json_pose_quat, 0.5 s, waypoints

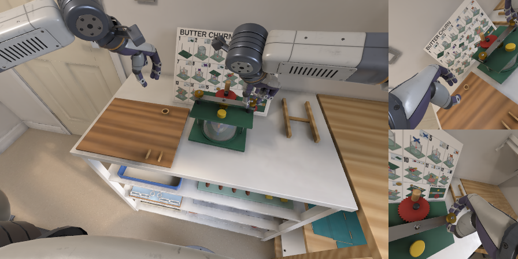R 556 -75 178, 1 0 -100, 74 -68 0, 26, tips 14 27 124, 24 68 125, 5 68 125, -10 43 56, -22 42 51. L 532 240 232, 0 0 -100, -95 32 0, 30, tips 15 -24 124, 24 -69 125, 6 -70 126, -10 -40 66, -21 -39 59. Base. Head 12 51. Camera 125 16 531, 62 13 -77, 21 -98 0
{"right": {"position": [0.556, -0.075, 0.178], "rotation": [0.001, 0.915, 0.403, 0.003], "gripper": 0.026, "thumb": [0.014, 0.027, 0.124], "index": [0.024, 0.068, 0.125], "middle": [0.005, 0.068, 0.125], "ring": [-0.010, 0.043, 0.056], "little": [-0.022, 0.042, 0.051]}, "left": {"position": [0.532, 0.240, 0.232], "rotation": [0.001, 0.584, -0.812, 0.000], "gripper": 0.030, "thumb": [0.015, -0.024, 0.124], "index": [0.024, -0.069, 0.125], "middle": [0.006, -0.070, 0.126], "ring": [-0.010, -0.040, 0.066], "little": [-0.021, -0.039, 0.059]}, "base": [0.000, 0.000, 0.000], "head": [0.208, 0.882]}

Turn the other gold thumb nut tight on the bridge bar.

{"right": {"position": [0.556, -0.074, 0.178], "rotation": [0.001, 0.798, 0.603, -0.001], "gripper": 0.029, "thumb": [0.014, 0.026, 0.124], "index": [0.024, 0.070, 0.125], "middle": [0.005, 0.069, 0.125], "ring": [-0.010, 0.042, 0.058], "little": [-0.022, 0.041, 0.052]}, "left": {"position": [0.531, 0.240, 0.231], "thumb": [0.016, -0.025, 0.124], "index": [0.024, -0.070, 0.125], "middle": [0.006, -0.070, 0.125], "ring": [-0.009, -0.040, 0.065]}}
